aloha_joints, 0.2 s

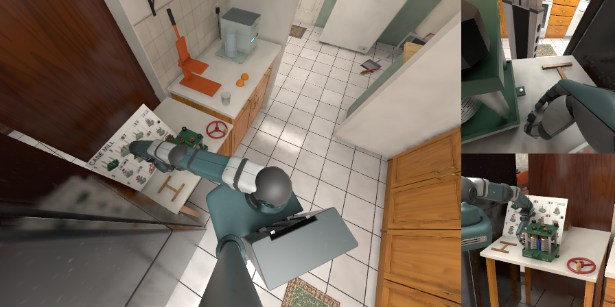R joints -46 98 24 83 -123, 471 372 22, 33 -38 -86, -94 -1 -35, 21, tips 15 21 124, 15 72 125, 6 43 74. Torso joints 858. Base. Camera -2 151 929, 41 -15 -90, -35 -94 0
[-0.801, 1.715, 0.423, 1.452, -2.155, 0.22, 0.015, 0.021, 0.124, 0.015, 0.072, 0.125, 0.006, 0.043, 0.074, 0.858, 0.000, 0.000, 0.000]

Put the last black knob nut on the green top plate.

[-0.801, 1.717, 0.421, 1.450, -2.154, 0.15, 0.015, 0.026, 0.124, 0.015, 0.068, 0.126, 0.006, 0.044, 0.075, 0.858, 0.000, 0.000, 0.000]
